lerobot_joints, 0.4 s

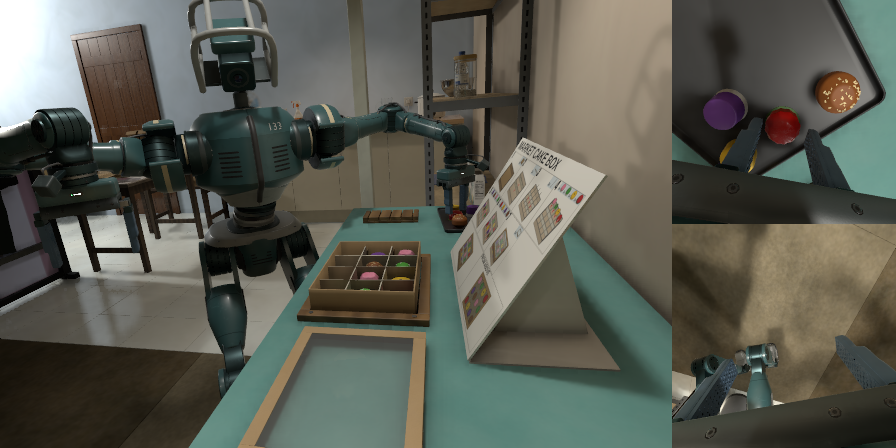R joints 120 71 -108 112 -77 96 -139, 397 -338 163, 0 0 -100, -1 -100 0, 110. L joints 81 121 -91 115 90 -80 5, 203 554 41, 0 0 -100, 18 -98 0, 48. Torso joints 264. Base. Camera 1153 -169 373, -90 32 -29, 36 93 -9
{"right_j1.pos": 119.7, "right_j2.pos": 70.8, "right_j3.pos": -107.5, "right_j4.pos": 111.8, "right_j5.pos": -77.3, "right_j6.pos": 96.3, "right_j7.pos": -139.3, "right_grip.pos": 100, "left_j1.pos": 80.7, "left_j2.pos": 120.5, "left_j3.pos": -91.0, "left_j4.pos": 115.4, "left_j5.pos": 90.2, "left_j6.pos": -80.0, "left_j7.pos": 5.2, "left_grip.pos": 44, "t1.pos": 264.2, "forward.pos": 0.0, "left.pos": 0.0, "turn_left.pos": 0.0}

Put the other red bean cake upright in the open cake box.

{"right_j1.pos": 119.7, "right_j2.pos": 70.9, "right_j3.pos": -107.5, "right_j4.pos": 111.9, "right_j5.pos": -77.3, "right_j6.pos": 96.2, "right_j7.pos": -139.3, "right_grip.pos": 100, "left_j1.pos": 81.8, "left_j2.pos": 120.2, "left_j3.pos": -94.0, "left_j4.pos": 115.1, "left_j5.pos": 88.8, "left_j6.pos": -78.2, "left_j7.pos": 5.3, "left_grip.pos": 44, "t1.pos": 264.7, "forward.pos": 0.1, "left.pos": -0.2, "turn_left.pos": 0.0}
